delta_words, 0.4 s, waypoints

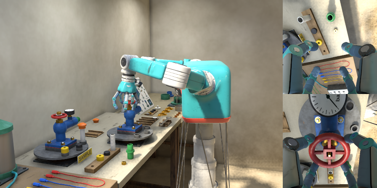R -77 371 1734, 0 100 -1, 39 -1 -92, 72, tips 0 -44 123, 43 0 123, 0 41 123, -42 0 123. L -83 330 1398, -14 99 2, 99 14 8, 62, tips 0 38 123, 37 0 123, 0 -38 123, -38 0 123. Base. Camera 605, 0 19 98, 100 2 0

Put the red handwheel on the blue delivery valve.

R away 1 ccw 2 close 15t500512498i475498494m502476494r526498494 L right 0 close 1t500499500i500500500m500499500r500500500 B500500500
